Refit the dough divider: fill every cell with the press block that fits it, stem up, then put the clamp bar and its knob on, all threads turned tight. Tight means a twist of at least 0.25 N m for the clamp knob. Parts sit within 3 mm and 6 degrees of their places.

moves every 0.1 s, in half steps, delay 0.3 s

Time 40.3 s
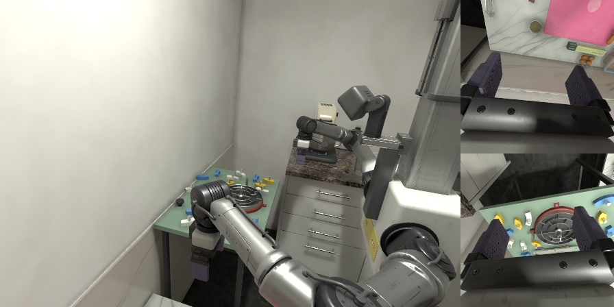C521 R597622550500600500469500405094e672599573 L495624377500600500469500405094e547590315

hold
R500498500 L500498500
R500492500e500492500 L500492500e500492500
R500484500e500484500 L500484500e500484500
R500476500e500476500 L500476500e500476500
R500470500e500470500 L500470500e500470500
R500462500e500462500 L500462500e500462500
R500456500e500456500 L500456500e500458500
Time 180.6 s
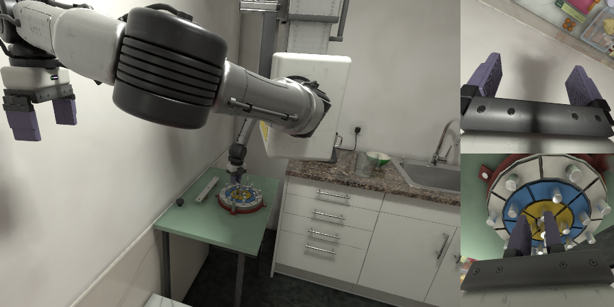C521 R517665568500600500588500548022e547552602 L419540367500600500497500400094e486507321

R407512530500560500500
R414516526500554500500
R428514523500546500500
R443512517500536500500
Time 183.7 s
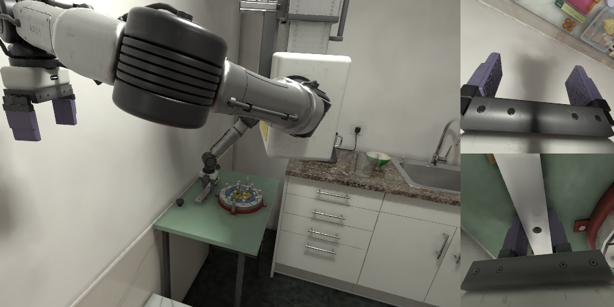C521 R481685579500600500596500471032e534578590 L419540367500600500497500400094e486506321

R595426458
R604438453
R605446450
R606458452
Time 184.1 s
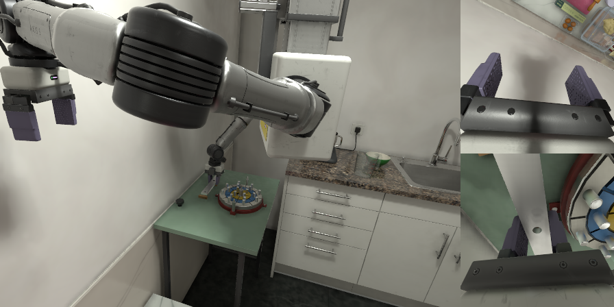C521 R491670574500600501596500471032e541564598 L419540367500600500497500400094e486506321

R600472453500502500500
R581496461
R560514472
R533522485
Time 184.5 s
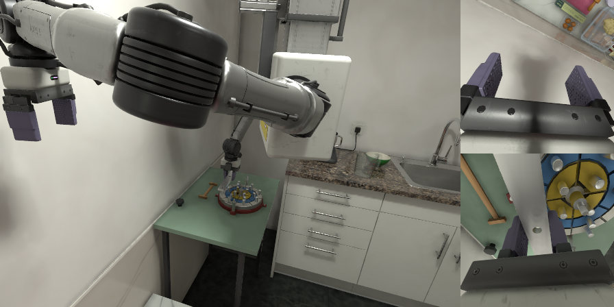C521 R513659565500600501596500471032e547549603 L419540367500600500497500400094e486506321

R515520494
R504512498
R502504499
hold
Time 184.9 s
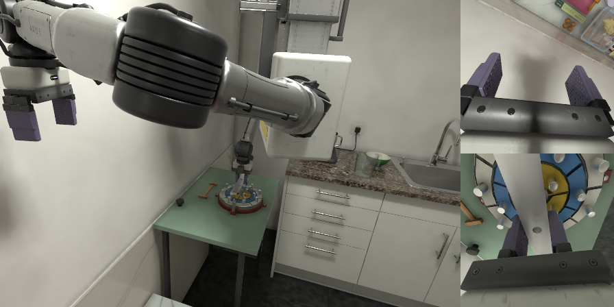C521 R526660558500600501595500470032e549550603 L420540367500600500497500400094e486506321

hold
hold
R498504501
R498508501
R500510500
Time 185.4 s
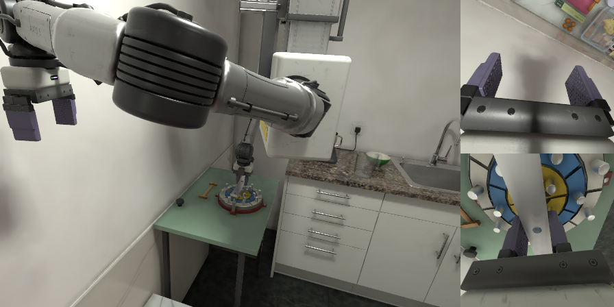C521 R527662558500600501595500470032e550551602 L419540367500600500497500400094e486506321

R500510500
R500510500
R500510500
R500510500
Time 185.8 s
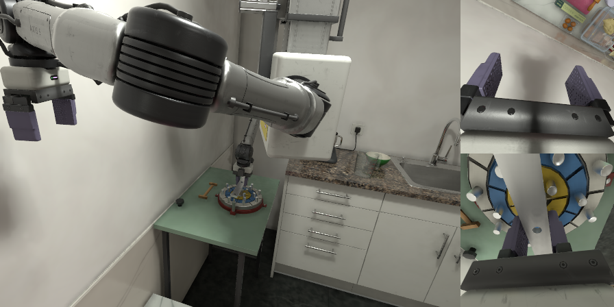C521 R526664558500600501595500470032e550553602 L419540367500600500497500400094e486506321

R500510500
R500510500
R500510500
R498510501
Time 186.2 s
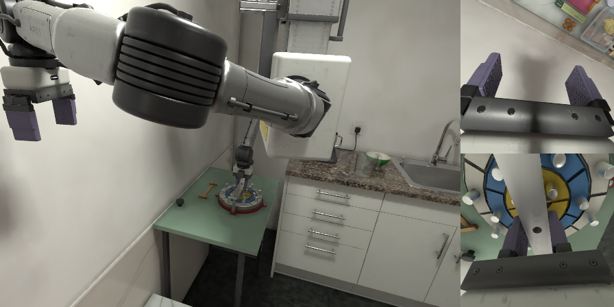C521 R527666558500600501595500470032e550555601 L419540367500600500497500400094e486506321

R498510501
R500510500
R500510500
R500510500
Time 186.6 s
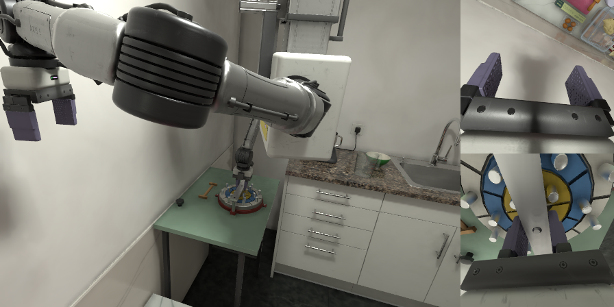C521 R526669558500600501595500470032e551557600 L419540367500600500497500400094e486506321

R500508500
hold
hold
hold
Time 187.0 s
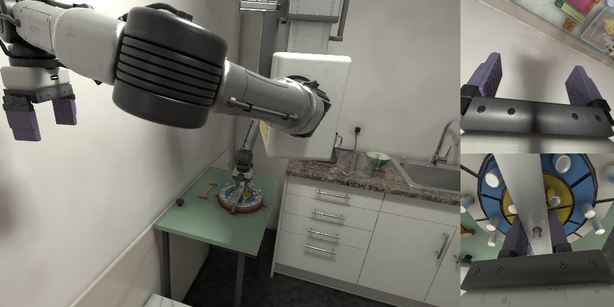C521 R526671558500600501595500470032e551559600 L419540367500600500497500400094e486506321

R498500501500500500510
R498500501500500500509
hold
R500500500
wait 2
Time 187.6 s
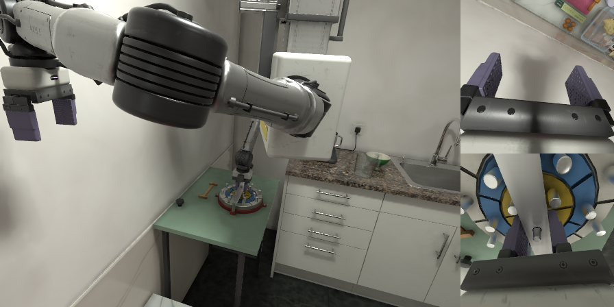C521 R526672558500600500595500470032e551560599 L419540367500600500497500400094e486506321

R500498500
R500484500
R497466499500502500500
R480448497498506501500
R456440490496514500517
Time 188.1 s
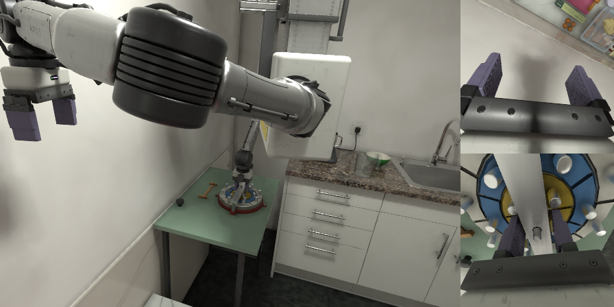C521 R526672558500600500595500470041e551560599 L419540367500600500497500400094e486506321

R422452481494524501500
R394476473495530503500
R381496469493534504500
R379508470493536504500
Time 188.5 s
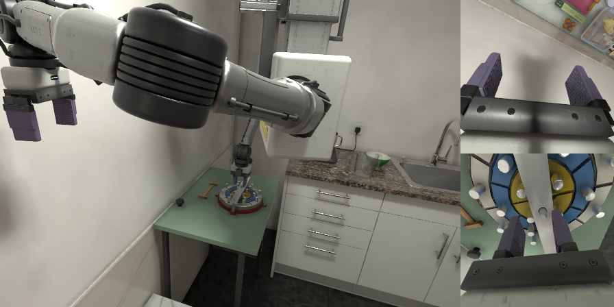C521 R522662557500600499594500465041e549553602 L420540367500600500497500400094e486506321

R377512471493536504500
R377516471494536506500
R377518471495536507500
R380520471495536507500
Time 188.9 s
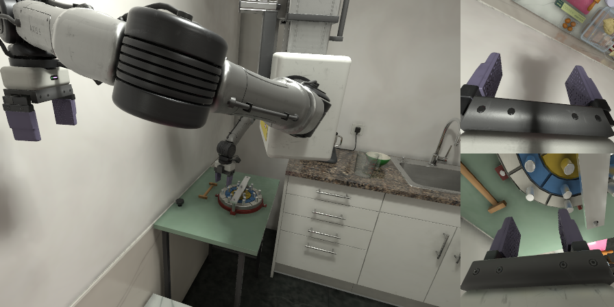C521 R499660552497600495583500444058e545561599 L419540367500600500497500400094e486506321

R386518473495534507500
R396518476497530506500
R415516482498524505500
R434514483497520504500
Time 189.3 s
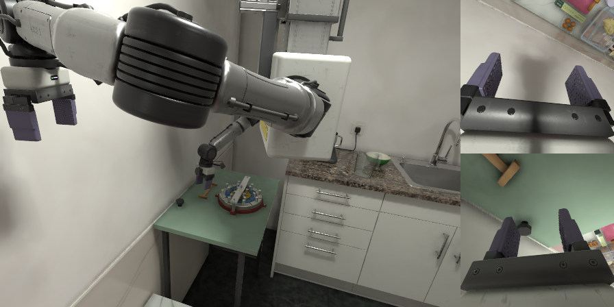C521 R473663546491599492565500424058e536578590 L419540367500600500497500400094e486506321

R456508490497514504500
R472504495499508503500
R488502499501504502500
hold
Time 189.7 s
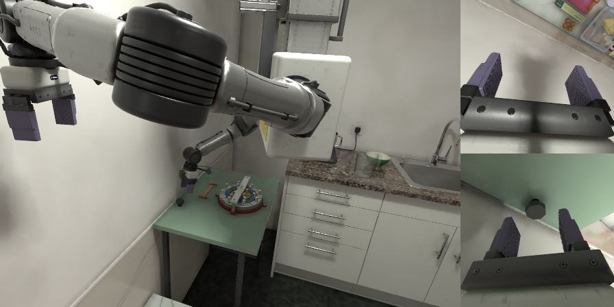C521 R454667541486599492550500413058e527588581 L419540367500600500497500400094e486506321

R500500500
hold
R499502498
R497516499e493502495
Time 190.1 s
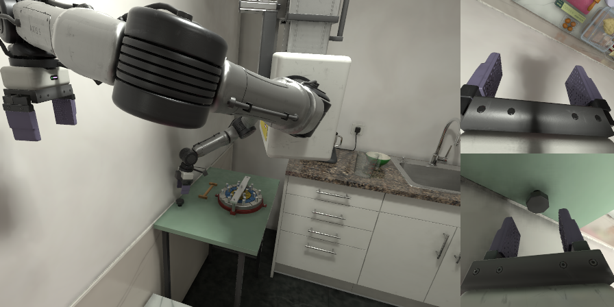C521 R451667541485599492546500411058e525590579 L419540367500600500497500400094e486506321

R496534497
R493550495
R493558495
R491556496
R494548497500500500460
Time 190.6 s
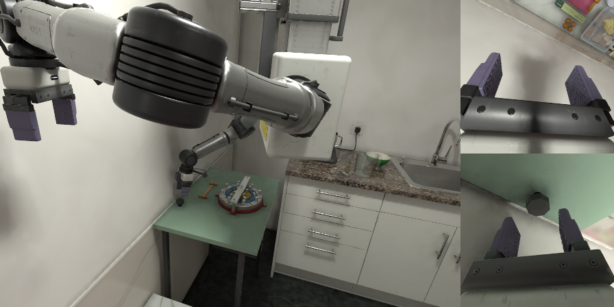C521 R450671540485598492546500411058e524591577 L419540367500600500497500400094e486506321

R495534496500500500460
R496520497500500500460
R498508501
R500502500500500500460
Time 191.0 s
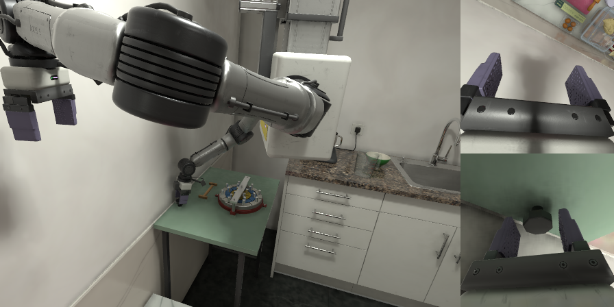C521 R448682539485599492546500411058e521596571 L419540367500600500497500400094e486506321

R500500500500500500460
R500500500500500500490
R500500500500500500490
R500500500500500500490
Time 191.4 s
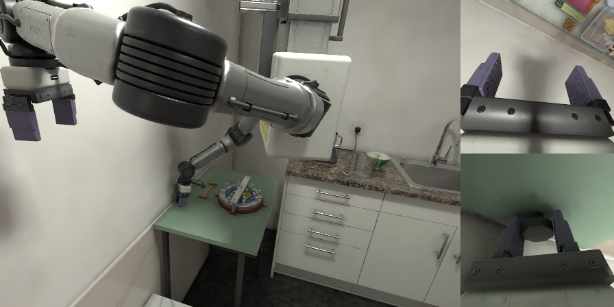C521 R448685539485598492546500411042e520598569 L419540367500600500497500400094e486506321

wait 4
R503484501
R508462502500494500500
R527440508500476500500
R548430513500456500500
R568434516500442500500
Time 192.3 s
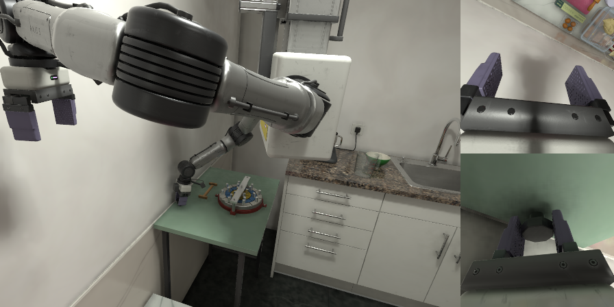C521 R448683539485598492547500412042e521597570 L419540367500600500497500400094e486506321

R576444518499434498500
R579456516499432498500
R580460518500430500500
R583466519500430500500
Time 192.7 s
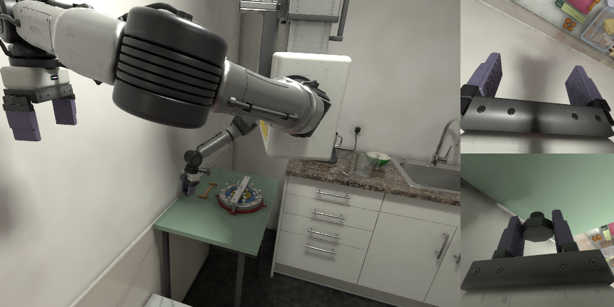C521 R459669542488598488573501431042e526587582 L419540367500600500497500400094e486506321

R581468520499430498500
R578470519499430498500
R578472519499430498500
R581474520499430498500
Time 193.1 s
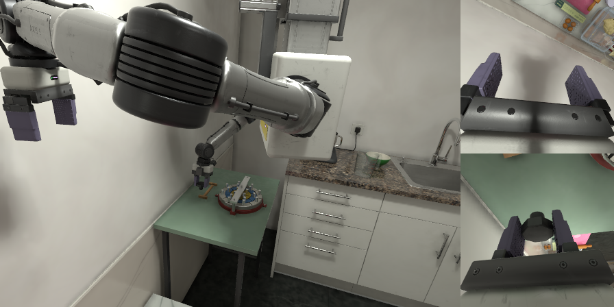C521 R476661545495599484597501475042e533573593 L420540367500600500497500400094e486506321

R582478522500430500500
R579480521500430500500
R580482523500430500500
R580486523499430498500
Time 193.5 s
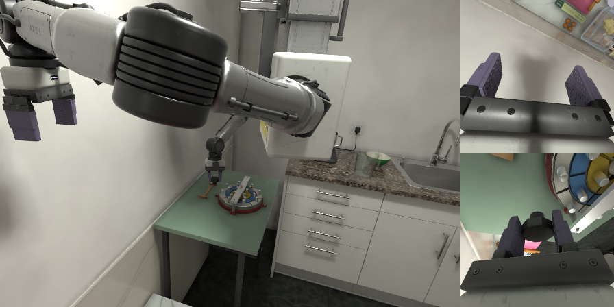C521 R493655549505599483597500526042e538560599 L419540367500600500497500400094e486506321

R579490521499432498500
R577496520500434500500
R572504520500438500500
R559518516500448500500
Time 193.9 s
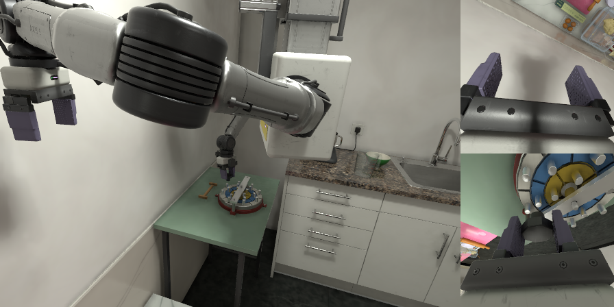C521 R510652554512598488572500570042e542549603 L419540367500600500497500400094e486506321

R545526512500460500500
R526528506500476500500
R511524503
R503514501
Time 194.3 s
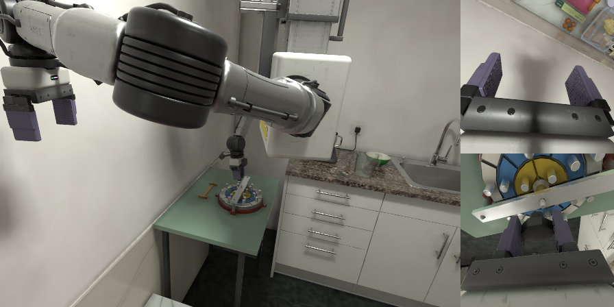C521 R523654558516598493537500593042e545544604 L419540367500600500497500400094e486506321

R500506500500500500500
hold
hold
hold
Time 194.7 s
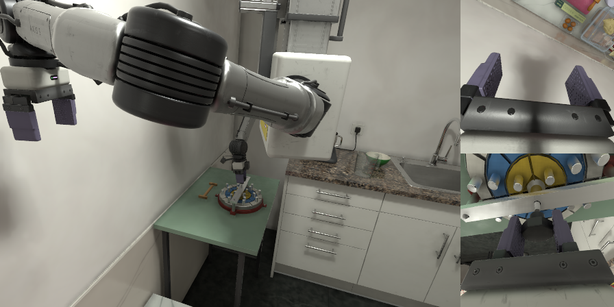C521 R526658558516598494531500595042e545548603 L419540367500600500497500400094e486506321

R500504500
R500508500
R502512499
R500512500
R500512500
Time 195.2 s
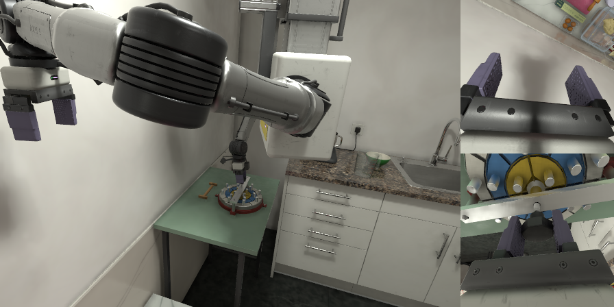C521 R526659558516599495530500595042e545548603 L419540367500600500497500400094e486506321

R500510500
R500512500
R500512500
R500510500
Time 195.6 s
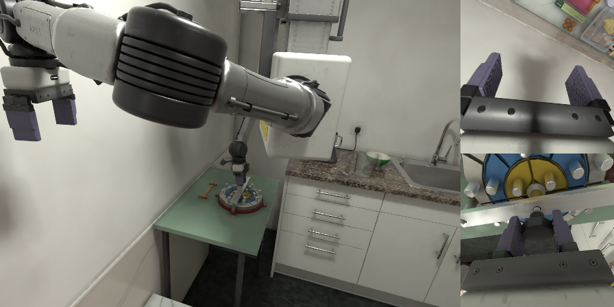C521 R526661558516599495530500595042e545550602 L419540367500600500497500400094e486506321

R500506500
hold
hold
R500500500500500500510
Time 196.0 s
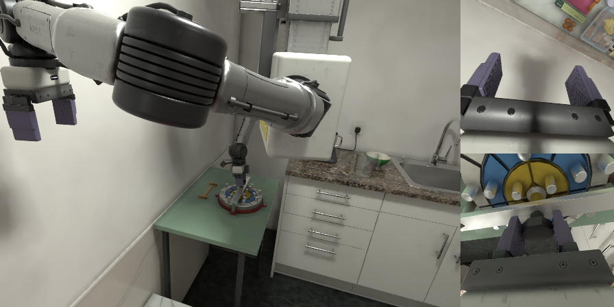C521 R526663558516598495530500595042e545552602 L419540367500600500497500400094e486506321

hold
hold
hold
hold
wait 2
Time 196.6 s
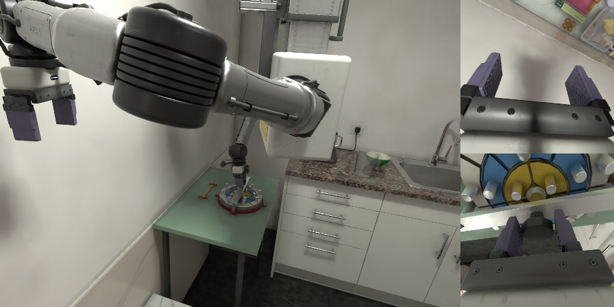C521 R526663558516598495530500595051e545552602 L419540367500600500497500400094e486506321

R500502500502500504500
R500502500503500510500
R501502497504500516500
R501500497505500518500
R504500498506500515500
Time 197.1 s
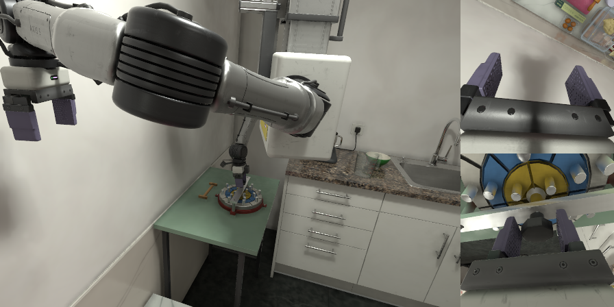C521 R526664558515599496530500595052e545552602 L419540367500600500497500400094e486506321

R502502499505500513500
R500502500503482510500
R500500500500454504500
R500500500501430502500
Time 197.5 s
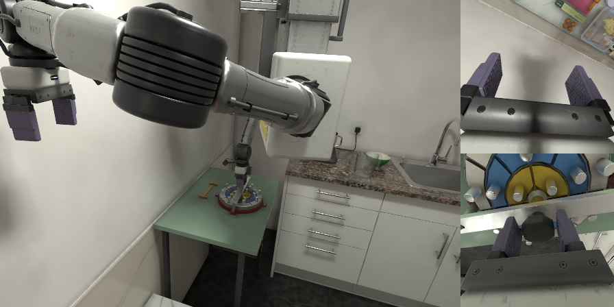C521 R526664558503600499530500595052e546552602 L419540367500600500497500400094e486506321

R500500500500416500500
R499500498500418500500
R498500501500434500460
R501500502500458500460
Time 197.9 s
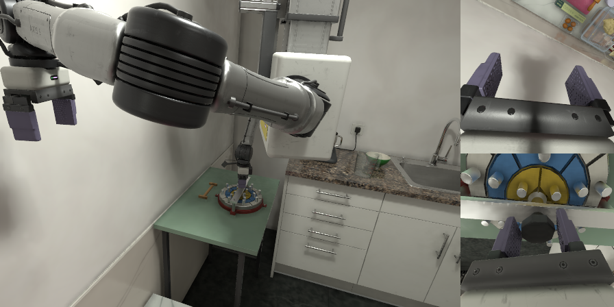C521 R526664558500600501494499600052e547552602 L419540367500600500497500400094e486506321

R500500500500482500460
hold
R500500500500500500460
R500500500500500500490
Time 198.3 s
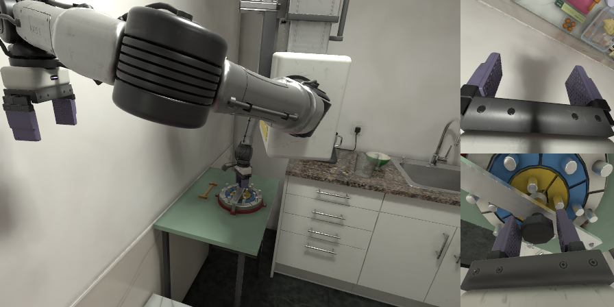C521 R526664558500600500454500589048e546552602 L419540367500600500497500400094e486506321

R500500500500500500490
R500500500500500500490
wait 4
R500500500500508500500
R500502500500536500500
R500502500500568500500
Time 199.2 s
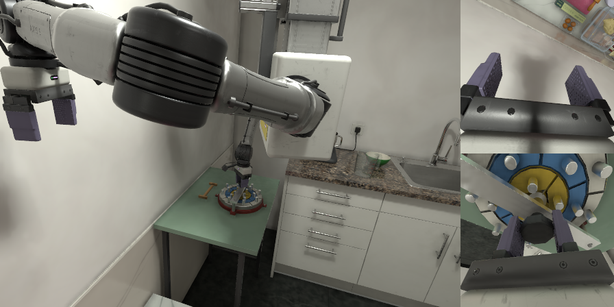C521 R526664558500600500454500589042e546552602 L419540367500600500497500400094e486506321

R499504498500586500500
R499504498500592500500
R501504497500592500500
R501504497500594500500
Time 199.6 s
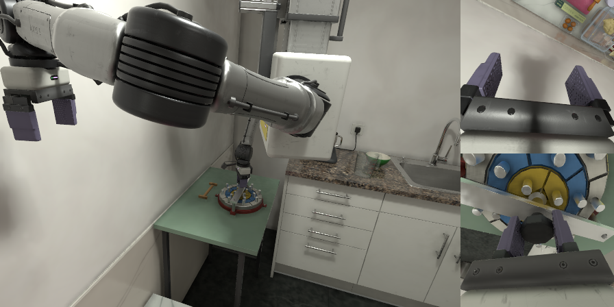C521 R526664558500600500485500599042e546552602 L419540367500600500497500400094e486506321

R501502497498594501500
R501502497498594501500
R501502497500594500500
R501504497500592500500
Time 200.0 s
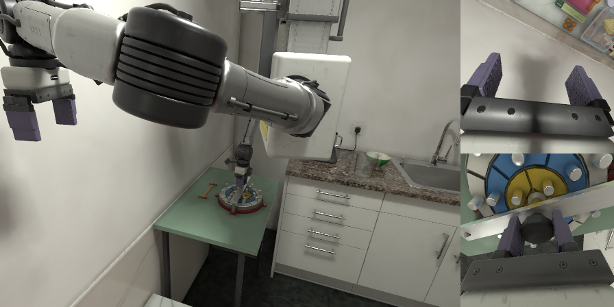C521 R526664558500600500549499587042e547552602 L419540367500600500497500400094e486506321

R501504497498592501500
R501502497498594501500
R499502498500592500500
R499502498500592500500
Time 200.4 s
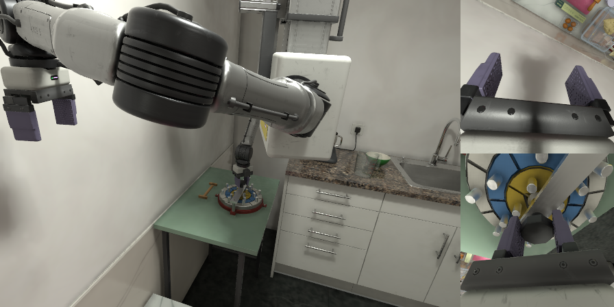C521 R526664558500600500593499538042e549553602 L419540367500600500497500400094e486506321

R499504498501594502500
R499502498501592502500
R499502498501592502500
R499502498501592502500
